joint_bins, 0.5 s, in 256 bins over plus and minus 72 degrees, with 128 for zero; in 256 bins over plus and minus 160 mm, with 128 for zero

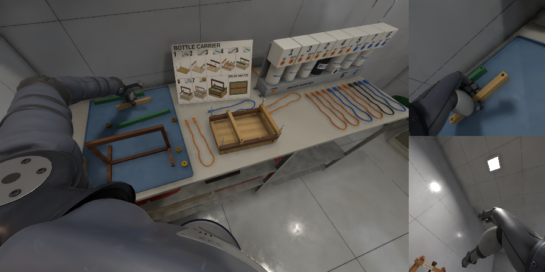R joints 137 20 -67 101 22 -77 70, 417 18 908, 98 20 -2, 1 5 100, 96, tips 15 -12 123, 21 106 124, 4 106 125, -13 107 122, -28 104 102. L joints 72 62 -114 48 81 -23 46, 559 669 22, 1 0 -100, -77 -64 0, 13, tips 16 -32 124, 21 -61 125, 4 -59 125, -12 -56 122, -27 -57 109. Torso joints 744. Base. Head 25 55. Camera 116 30 644, 52 24 -82, 42 -91 0

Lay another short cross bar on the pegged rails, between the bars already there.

128 128 128 128 128 128 128 255 128 128 128 128 128 128 128 128 128 128 128 128 128 128 128 132 131 128 133 124 125 130 0 128 129 128 128 129 128 128 128 128 128 128 128 128 128 128 128 128 128 128 128 128
